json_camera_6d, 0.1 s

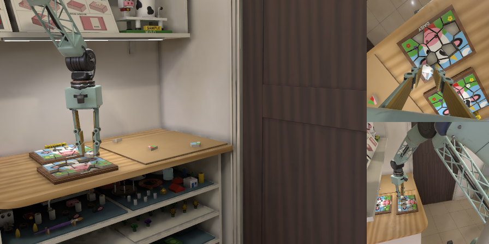R -369 102 1471, 4 98 20, -100 3 6, 40. Base. Camera 425, -3 -98 -18
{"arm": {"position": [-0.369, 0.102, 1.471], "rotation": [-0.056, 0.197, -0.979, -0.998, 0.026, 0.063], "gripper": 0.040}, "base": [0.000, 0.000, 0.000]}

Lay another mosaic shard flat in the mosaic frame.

{"arm": {"position": [-0.377, 0.105, 1.449], "rotation": [-0.355, 0.182, -0.917, -0.934, -0.040, 0.354], "gripper": 0.030}, "base": [0.000, 0.000, 0.000]}
